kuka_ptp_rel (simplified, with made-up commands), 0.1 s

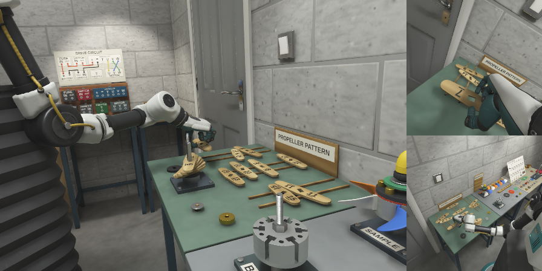R joints 10 3 81 -24 -48 51, 541 -302 71, 27 3 -96, 77 -60 20, 20, tips 17 22 107, 17 69 108, 6 45 63, -10 42 56, -22 42 51. Torso joints 460. Base. Camera -228 -810 322, 81 53 -22, 53 -84 -7

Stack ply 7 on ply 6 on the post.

PTP_REL {A1 -1.51, A2 2.15, A3 5.49, A4 3.70, A5 -4.64, A6 -1.25}
GRIP(4.6)
SET_thumb({thumb_x 0.5, thumb_y 1.5, thumb_z 0.0})
SET_index({index_x 0.4, index_y -1.0, index_z -0.5})
